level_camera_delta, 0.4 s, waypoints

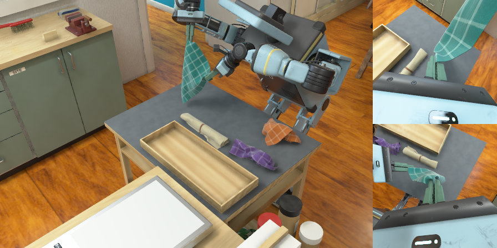R -27 697 1486, -12 90 -42, -98 -4 21, 3. L 50 827 1379, -68 69 26, 39 3 92, 2. Base. Camera 1890, -4 62 79, 100 6 0

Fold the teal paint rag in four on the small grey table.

R496512518506480499502 L508490507496510489502
